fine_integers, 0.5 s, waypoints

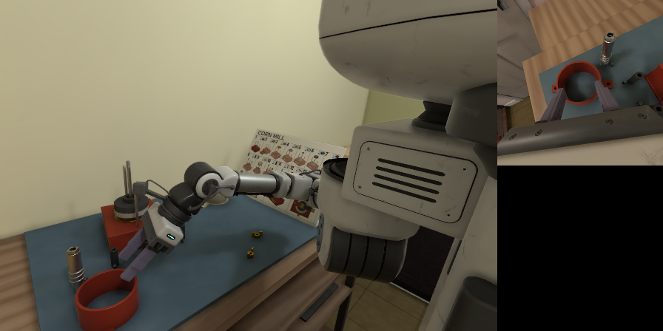R 590 208 1007, 19 67 -71, 96 -28 0, 55. Base. Camera 140 353 1362, 65 -69 -30, -71 -70 7
59025,20821,100654,-20386,-15296,-8324,5522,0,0,0

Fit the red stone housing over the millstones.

58567,21079,99897,-20298,-15338,-8335,9523,5,-6,0
